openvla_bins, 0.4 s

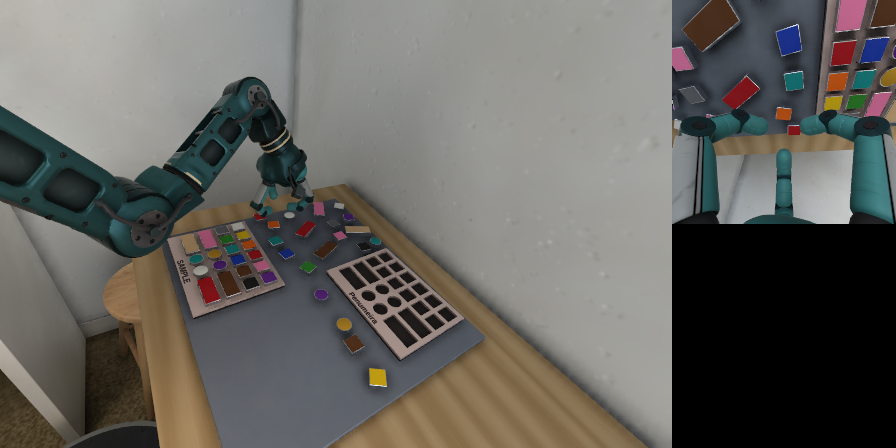R -131 -38 703, -21 69 70, -97 -20 -10, 40, tips 0 -28 136, 25 14 136, -25 14 136. Base. Camera 476, 12 -81 -58

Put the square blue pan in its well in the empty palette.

140 181 111 133 95 105 70 128 128 128 128 128 128 128 128 128 128 128 128
